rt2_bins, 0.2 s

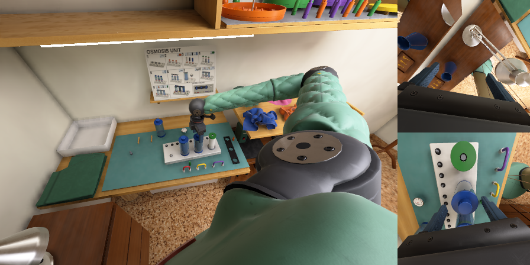R 559 -457 178, 0 0 -100, -96 29 0, 80. L 470 494 514, 0 0 -100, 0 -100 0, 110. Base. Head -43 46. Camera 117 -55 836, 50 -47 -73, -68 -73 0

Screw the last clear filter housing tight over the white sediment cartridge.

0 147 133 155 128 128 144 58 128 128 128 128 128 128 0 128 128 128 128 128
